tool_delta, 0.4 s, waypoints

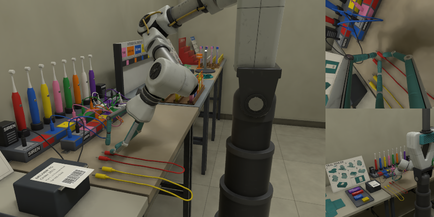R -161 357 717, -58 80 18, 76 60 -23, 22, tips 0 -17 199, 15 9 199, -15 8 200. Base. Camera 391, 0 31 95, 100 1 0

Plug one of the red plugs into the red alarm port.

R501502524502499499501t500499501i500500500m499500500 B500500500
